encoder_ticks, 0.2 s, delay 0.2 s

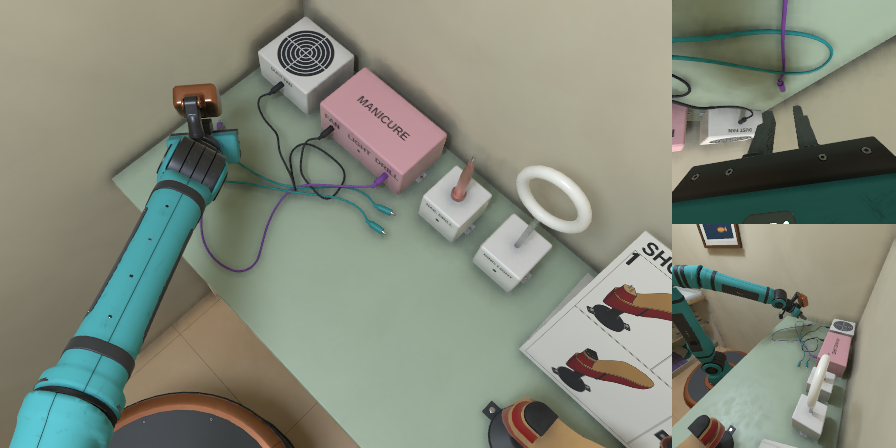R joints -59 -7 117 26 26 -34, 362 590 933, 20 70 -68, -96 27 0, 26. Camera 369 -20 1844, 14 37 -92, 93 -36 0
1373,1969,3382,2338,2344,1665,26

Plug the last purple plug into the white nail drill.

1363,2034,3378,2407,2289,1593,26
